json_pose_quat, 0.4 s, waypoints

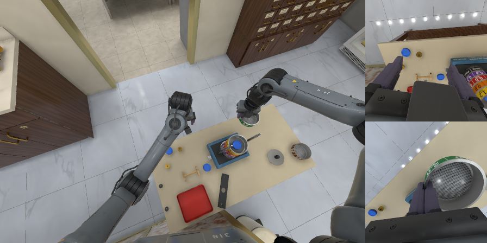R 483 -352 220, 0 -1 -100, -28 -96 0, 5. L 462 -28 260, 0 0 -100, 0 -100 0, 94. Base. Camera 216 -6 912, 36 -4 -93, -11 -99 0
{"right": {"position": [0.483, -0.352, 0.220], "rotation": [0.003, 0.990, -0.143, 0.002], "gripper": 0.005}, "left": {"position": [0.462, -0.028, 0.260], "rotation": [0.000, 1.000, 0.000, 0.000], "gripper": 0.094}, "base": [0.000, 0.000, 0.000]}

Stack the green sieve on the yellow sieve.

{"right": {"position": [0.433, -0.283, 0.263], "rotation": [0.003, 0.922, -0.387, 0.001], "gripper": 0.000}, "left": {"position": [0.462, -0.028, 0.261]}}
